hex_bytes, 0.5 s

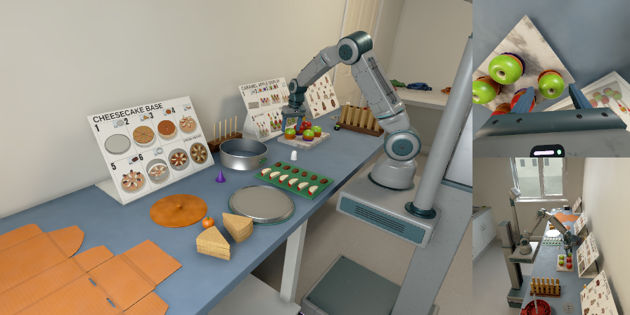R 291 476 1408, -3 99 14, -96 1 -29, 70. Base. Camera 544, 1 42 91, 100 -3 0

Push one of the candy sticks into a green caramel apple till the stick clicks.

6EDB864B98197658A6975800800800
